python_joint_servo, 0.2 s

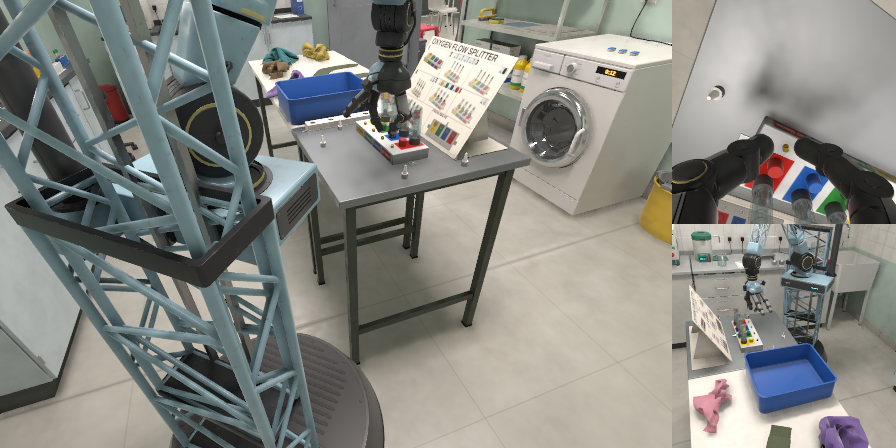R joints 36 24 25 123 -13 33 -71, 580 -125 917, 5 5 -100, 37 93 6, 19, tips 0 -22 176, 30 124 157, 0 20 178, -30 124 158. Torso joints 465. Base. Camera -334 -398 1290, 72 35 -60, 40 -91 -5
arm.servo_j([0.636, 0.423, 0.435, 2.155, -0.219, 0.572, -1.242])
arm.gripper.move(0.019)
arm.move_thumb(0.000, -0.022, 0.176)
arm.move_index(0.030, 0.124, 0.157)
arm.move_middle(0.000, 0.020, 0.178)
arm.move_ring(-0.030, 0.124, 0.158)
torso.move(0.465)
base.move(0.000, 0.000, 0.000)

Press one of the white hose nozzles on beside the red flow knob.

arm.servo_j([0.748, 0.462, 0.457, 2.129, -0.209, 0.708, -1.423])
arm.gripper.move(0.020)
arm.move_thumb(0.000, -0.023, 0.176)
arm.move_index(0.030, 0.125, 0.157)
arm.move_middle(0.000, 0.021, 0.178)
arm.move_ring(-0.030, 0.125, 0.157)
